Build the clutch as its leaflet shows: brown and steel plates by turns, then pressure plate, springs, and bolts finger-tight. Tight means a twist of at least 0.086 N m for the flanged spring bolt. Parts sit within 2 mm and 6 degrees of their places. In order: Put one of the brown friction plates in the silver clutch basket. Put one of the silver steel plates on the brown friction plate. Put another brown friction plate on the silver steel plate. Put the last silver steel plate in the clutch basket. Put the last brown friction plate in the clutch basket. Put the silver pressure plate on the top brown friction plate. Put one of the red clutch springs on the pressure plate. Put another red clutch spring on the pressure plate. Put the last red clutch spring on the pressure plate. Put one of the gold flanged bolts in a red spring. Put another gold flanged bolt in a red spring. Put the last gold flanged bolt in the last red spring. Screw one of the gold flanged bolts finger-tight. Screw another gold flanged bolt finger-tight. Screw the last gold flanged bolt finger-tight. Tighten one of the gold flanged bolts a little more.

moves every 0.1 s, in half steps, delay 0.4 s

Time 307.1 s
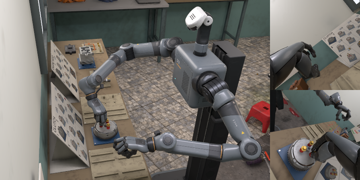C534 R461763569502600496550496413005t517537623i524556624m506559625r487541562e496700658 L490736485435576496575565504013t517474608i526433610m506456575r487460567e628723480

R504502498498578498500t501516494i499492497m500489495r500500498
R504502498500580498500
R504502498500584500500t502517494i499491497m500488495
R502502496500594500500t502518493i499490496r500501499
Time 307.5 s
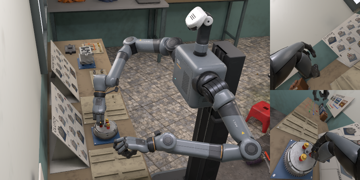C534 R462763568499600496486496401004t517537623i524555624m506559625r487542559e501697673 L490736485435576496575565504013t517474608i526433610m506456575r487460567e628723480

R500502496500600498500
R500502498500602498500
R498504498502600500500
R498504498502586498500e490530419
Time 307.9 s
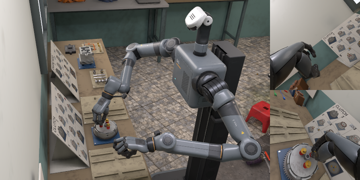C534 R462763568496600496431495428004t517538623i524555625m506560625r487542558e506708675 L490736485435576496576565504013t517474608i526433610m506456575r487460567e628723480

R500502500502568498500
R500502500502538498500
hold
R502502502500502500500
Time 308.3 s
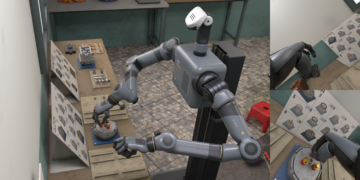C534 R461763567494600499400494495004t517537623i524555624m506560625r486543557e507723661 L490736485435576496576565504013t517474608i526433610m506456575r487460567e628723480

hold
hold
Rt502514495i499493497m500490496r500500499
R502500502500496498500t500505499i500498499m500497499r500500499
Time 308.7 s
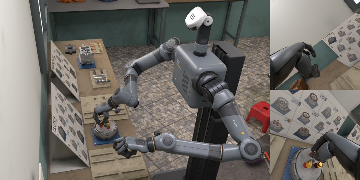C534 R461763567495600501402494518004t517537623i524555624m506559625r486543557e506725652 L490736485435576496576565504013t517474608i526433610m506456575r487460567e628723480

R502498502500488498500t500499500i500501500m500501500r500500501e497490516
R502498502498474500500t500499500i500501500m500501500r500500501
R502498502498442500500t500498500i500502500m500502500
R504498504500410500500t500498500i500502500m500503500e502456587
R503498506500396500500t500494500i501507500m500506500r500499501
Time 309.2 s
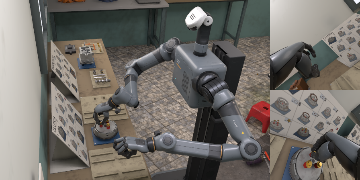C534 R461763567494600501402494517004t517537623i524556624m506560625r486543557e506725652 L490737485435576496576565504013t517474608i526433610m506456575r487460567e628723480

R502498504498394500500t500493500i501508500m500504499r500499504
R502498502498396500500t500495500r500498506e495426554
R500498502498400500500i500503500r500498506
R496496504496412500500r500499505
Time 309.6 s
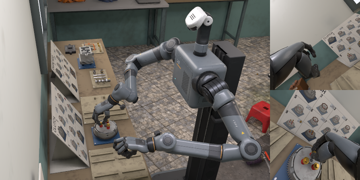C534 R462763567495600499403495475009t517535623i525558625m506562625r486543557e506719664 L490737485435576496575565504013t517474608i526433610m506456575r487460567e628723480

R496496504496422500500
R496496504498426500500
R494496501500426500500r500500501
R496496500500422500500
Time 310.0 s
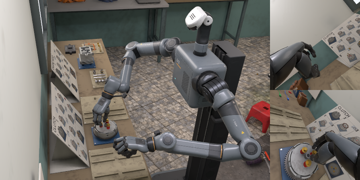C534 R462763568497600497449496414021t517529623i525566625m506566624r487541563e505704676 L490736485435576496575565504013t517474608i526433610m506456575r487460567e628723480

R498498500500416500500
R498498498498406498500
R496498498500398498500t500502500i500497500m500497500
R496498496500392500500t500505499i500498499m500498499
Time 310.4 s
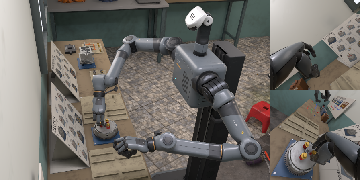C534 R462763569499600496497496400021t517528623i525566624m506566624r487540566e500694671 L490736485435576496575565504013t517474608i526433610m506456575r487460567e628723480

R498498496500398500500t500499500i500500501m500500501
R498500498502414500500t500503500i500496500m500496500e494488391
R500500498502438500500t500502501
R500500500502468500500i499494500m500495500
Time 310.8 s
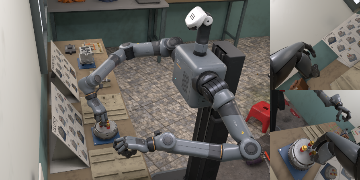C534 R461763569503600496560495420021t517528623i525566624m506566624r487540567e495699654 L490736485435576496575565504013t517474608i526433610m506456575r487460567e628723480

R500500502502492500500t500504500i500495500m500495500
Rt500505500i500495500m500495500
R500500500500502500500t500501500i499494500m500497500
R500502500500504500500t500499500i499495500m500500499
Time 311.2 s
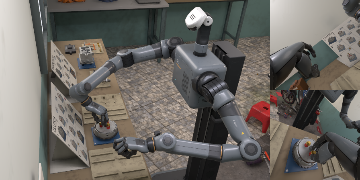C534 R461763569505600498598495481013t517532623i525561625m506561624r487540567e493698632 L490737484435576496576565504013t517474608i526433610m506456575r487460567e628723480

R500502502500510500500t501508497i500496498m500495497
R500502502500526500500t501510497r500500498
R500502502500546500500t501510497i500497498m500493498r500500497
R502502502500572500500t501510498i500496499e502504587
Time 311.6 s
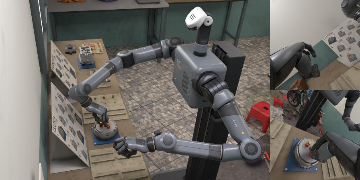C534 R461762569505600499599495484007t517534624i524556625m506559626r487540567e493698630 L490736485435576496575565504013t517474608i526433610m506456575r487460567e628723480

R502502502500592500500t501510497i500495498m500492497r500500497
R504502502500600498500t501511497i500494498r500501498
R504502502500600498500t501512496i499493497m500491496r500501498e524490607
R502504502500594498500
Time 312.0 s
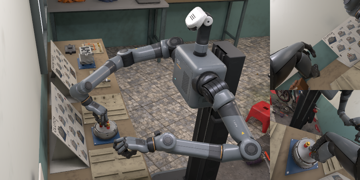C534 R461763569505600498593495465005t517536623i524555624m506559625r487540565e493699638 L490737485435576496575565504013t517474608i526433610m506456575r487460567e628723480

R502504502500588500500t501514495i499492497m500490495r500500499
R502504502500582500500
R504504500498574498500t502516495m500489495r500500499
R504504500498572498500t502517494i499491497m500488495r500500499e521520530
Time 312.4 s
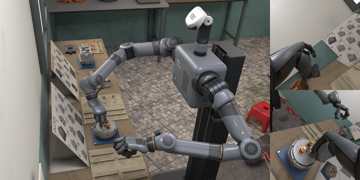C534 R461763569502600496546496412004t517536623i524555625m506559625r487541562e496698661 L490736485435576496575565504013t517474608i526433610m506456575r487460567e628723480

R504504498500574498500
R504504498500578498500t503518493i499490496m500487494r500501499
R504504498500578498500t503520492m500486493r500501498
R502502498500576498500
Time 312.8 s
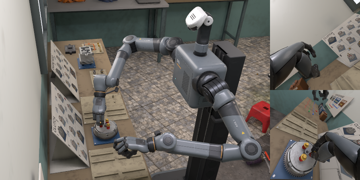C534 R462763568499600495486495401004t516537623i524555624m506559625r487541561e501694673 L490736485435576496575566504013t517474608i526433610m506456575r487460567e628723480

R502502498500570500500t504521491i499489495m500485493
R502502500500560500500t505522491i499488495
R500502500500554498500t505523491m500484493r500500499
R500502500502552498500t505524490i499487494e494526457
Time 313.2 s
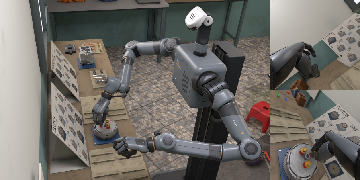C534 R462763568496600496434495425004t516537623i524555625m506560625r487542559e505706675 L490736485435576496576565504013t517474608i526433610m506456575r487460567e628723480

R500504500502552498500
R500504500502554498500t505526489i499486494m500483492
R500504502500554498500
R500504502500552498500e497518447
